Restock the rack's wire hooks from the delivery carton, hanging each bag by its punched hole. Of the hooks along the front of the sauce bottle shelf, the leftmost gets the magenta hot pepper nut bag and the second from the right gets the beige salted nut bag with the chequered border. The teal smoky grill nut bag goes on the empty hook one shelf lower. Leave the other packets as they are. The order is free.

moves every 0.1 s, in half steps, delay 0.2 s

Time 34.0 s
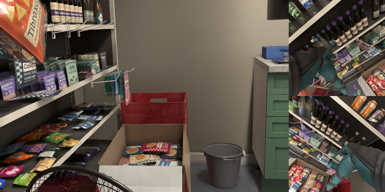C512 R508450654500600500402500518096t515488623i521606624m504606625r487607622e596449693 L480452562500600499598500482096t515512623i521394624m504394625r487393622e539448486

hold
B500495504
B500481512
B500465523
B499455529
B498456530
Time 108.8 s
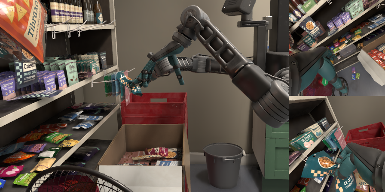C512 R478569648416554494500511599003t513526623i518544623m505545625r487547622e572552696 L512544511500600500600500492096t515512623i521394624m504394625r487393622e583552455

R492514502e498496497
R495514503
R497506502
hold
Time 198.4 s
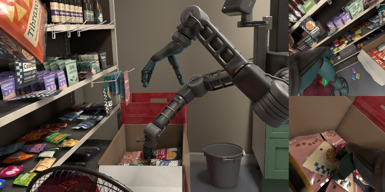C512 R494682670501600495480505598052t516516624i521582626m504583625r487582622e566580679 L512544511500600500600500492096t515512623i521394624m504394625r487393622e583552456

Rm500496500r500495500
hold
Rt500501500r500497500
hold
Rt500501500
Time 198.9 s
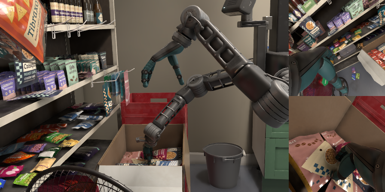C512 R494682670501600495480505598049t515515625i521580626m504579625r487574622e566580679 L512544511500600500600500492096t515512623i521394624m504394625r487393622e582552456

hold
Rt500501500
hold
hold
Rt500501500
hold
hold
Rt500501500
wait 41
R502502499
R502504499t500503500i500498500m500498500
Rt500508499i500494500m500496500
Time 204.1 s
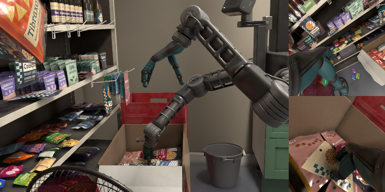C512 R494682670501600495480505598050t515514625i521579626m504579625r487574622e566580679 L512544511500600500600500492096t515512623i521394624m504394625r487393622e583552456

Rt500515498i500491499m500495499
Rt501520496i500488498m500493499r500498500
Rt501518497i500488498m500492499r500496500
Rt501514497i500489498m500492499r500495500
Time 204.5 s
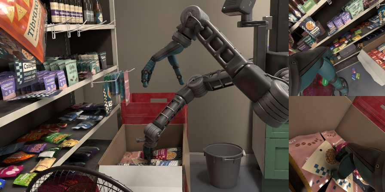C512 R494682670501600495480505598036t516524624i520574625m504575625r487573622e566580679 L512544511500600500600500492096t515512623i521394624m504394625r487393622e583552456

Rt500511497i500491498m500493499r500494499
Rt500511497i500491498m500493499r500494499
R499502498
Rt501509498i500493499m500495499r500495500
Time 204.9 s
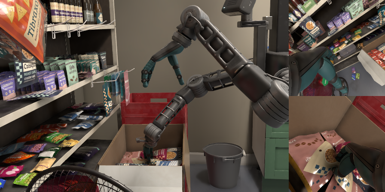C512 R494682670501600495480505598019t516533622i520566624m504569624r487568622e566580679 L512544511500600500600500492096t515512623i521394624m504394625r487393622e583552456

Rt501509498i500493499m500495499
Ri500493499m500495499r500495500
Rt500509497m500495499r500495499
Rt500509497i500493498m500494499r500495499
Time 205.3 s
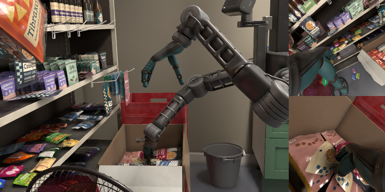C512 R494682670501600495480505598012t516536622i521562624m504565624r487565622e566580679 L512544511500600500600500492096t515512623i521394624m504394625r487393622e583552456

Rt501510497r501495499
Ri500494498
Ri500494499m500495499
Rt501509497r500496499
Rt501510497i500493499
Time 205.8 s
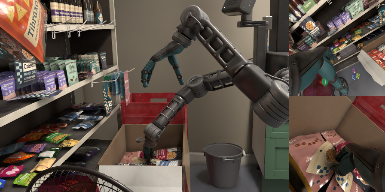C512 R494682670501600495480505598009t516538622i521560624m504563625r488562622e566580679 L512544511500600500600500492096t515512623i521394624m504394625r487393622e583552456

Rm500495498r500496500
Rt501511496i500493498m500495498r500495500
Rm500494498
hold
Rt501511496
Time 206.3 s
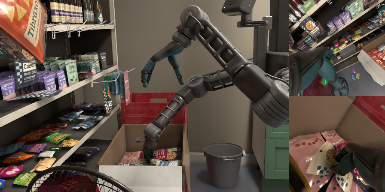C512 R494682670501600495480505598007t516538622i521559624m504561625r487560623e566580679 L512544511500600500600500492096t515512623i521394624m504394625r487393622e583552456

Ri499493497
Ri499493498
Rt501512496r501497499
Ri500493498
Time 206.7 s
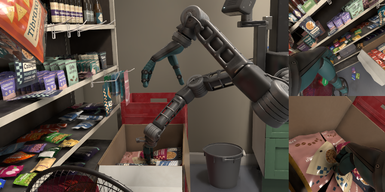C512 R494682670501600495480505598006t515538622i520558624m504560625r487559623e566580679 L512544511500600500600500492096t515512623i521394624m504394625r487393622e583552456

Rr500496499
Rt502512496i500492498m500494499r500496499
hold
Rm500494498
Rt502513495i500491497r500496499
